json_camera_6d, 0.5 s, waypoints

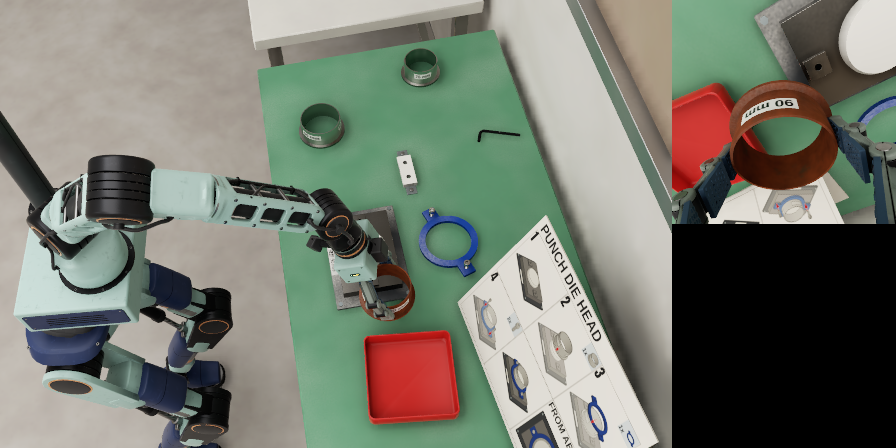R 98 125 1492, 40 50 76, 8 -85 52, 95. Base. Camera 1446, -8 -53 -85
{"arm": {"position": [0.098, 0.125, 1.492], "rotation": [-0.912, 0.147, 0.382, 0.080, -0.851, 0.518], "gripper": 0.095}, "base": [0.000, 0.000, 0.000]}

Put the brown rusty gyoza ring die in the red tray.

{"arm": {"position": [0.143, 0.249, 1.425], "rotation": [-0.865, -0.032, 0.501, 0.311, -0.817, 0.485], "gripper": 0.080}, "base": [0.000, 0.000, 0.000]}
